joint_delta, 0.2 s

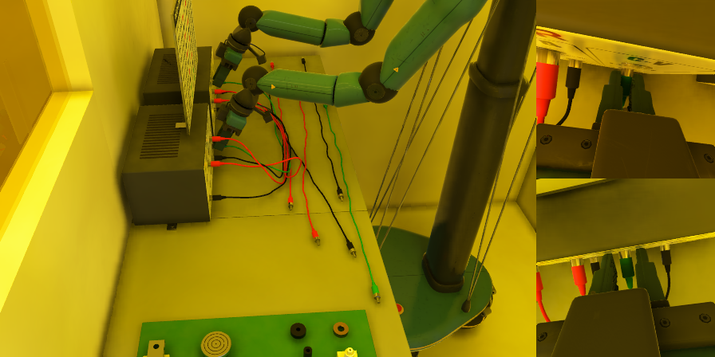R joints 3 17 86 2 -73 -3, 649 -240 122, 50 0 -87, 0 -100 0, 24. L joints -23 24 65 -13 -61 27, 646 18 58, 50 0 -87, 0 -100 0, 12. Torso joints 802. Base. Camera 560 1235 895, -3 -78 -62, -100 6 -2

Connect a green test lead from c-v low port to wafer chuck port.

R500501499500500500500 L500502496500502500512
